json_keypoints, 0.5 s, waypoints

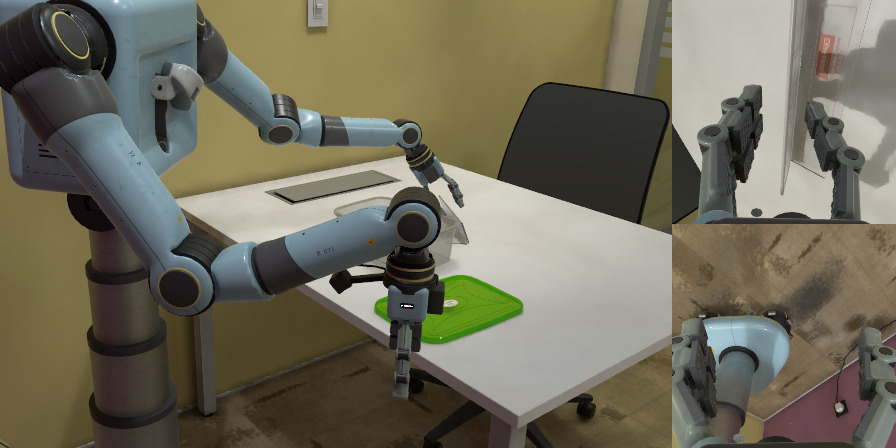R 514 -241 110, -1 0 -100, 0 -100 0, 104. L 594 626 64, 54 15 -83, -80 -22 -56, 36. Camera 529 -1101 647, -12 93 -35, 99 14 2
{"right": {"points": [515.4, -241.0, 229.9, 513.9, -179.2, 109.8, 513.9, -303.2, 110.0]}, "left": {"points": [529.3, 608.0, 163.8, 571.9, 619.4, 48.7, 616.6, 631.7, 80.2]}}

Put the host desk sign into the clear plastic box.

{"right": {"points": [515.5, -240.9, 229.6, 513.9, -179.0, 109.6, 513.9, -303.0, 109.7]}, "left": {"points": [541.2, 611.5, 130.9, 583.9, 623.3, 15.9, 628.6, 635.5, 47.4]}}
